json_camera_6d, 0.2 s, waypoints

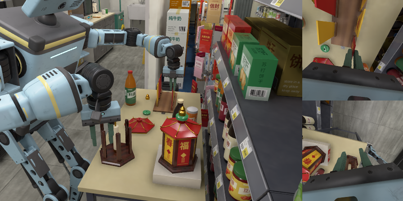R -151 124 784, -2 90 45, -95 12 -28, 39. L 121 -69 1411, 0 90 44, 99 7 -14, 7. Base. Camera 701, 2 -90 -44
{"right": {"position": [-0.151, 0.124, 0.784], "rotation": [0.306, 0.429, -0.850, -0.952, 0.121, -0.281], "gripper": 0.039}, "left": {"position": [0.121, -0.069, 1.411], "rotation": [0.155, -0.435, 0.887, 0.988, 0.069, -0.139], "gripper": 0.007}, "base": [0.000, 0.000, 0.000]}

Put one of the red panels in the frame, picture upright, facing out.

{"right": {"position": [-0.151, 0.124, 0.784], "rotation": [0.306, 0.429, -0.850, -0.952, 0.121, -0.281], "gripper": 0.039}, "left": {"position": [0.121, -0.069, 1.411], "rotation": [0.155, -0.434, 0.887, 0.988, 0.069, -0.139], "gripper": 0.000}, "base": [0.000, 0.000, 0.000]}
